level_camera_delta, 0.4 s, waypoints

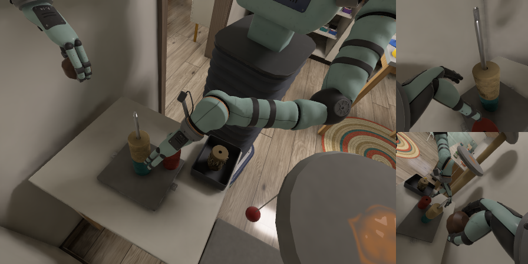R -211 293 361, 0 100 0, 72 0 -70, 45, tips 13 10 104, 18 68 105, 3 67 106. L -36 496 296, -36 90 23, 54 0 84, 79, tips 13 7 104, 18 -85 105, 4 -85 105. Base. Camera 672, 12 79 60, 99 -15 0

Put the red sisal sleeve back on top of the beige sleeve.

R499500501500500500485t501514498i499491499m501496500 L536542552469519460500t500500500i500500500m500500500 B500500500
